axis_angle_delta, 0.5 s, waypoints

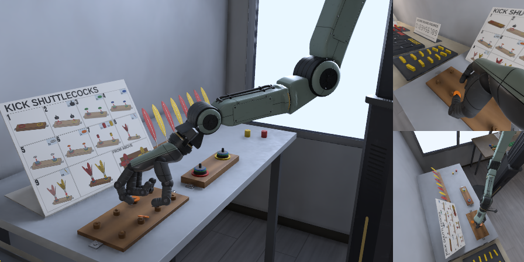R 136 626 884, -33 32 -89, 65 76 3, 24, tips 22 26 129, 22 86 130, 8 52 89, -13 49 79. Base. Camera -632 946 1344, 81 -49 -31, -52 -85 1

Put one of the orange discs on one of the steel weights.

position: -0.1 0.0 -3.2; rotation: 0.93 0.36 0.03 0.9; gripper: 2.3; thumb: 0.0 0.2 0.0; index: 0.0 -0.1 0.0; middle: 0.0 0.1 0.0; ring: 0.0 0.0 0.0
base: 0.0 0.0 0.0
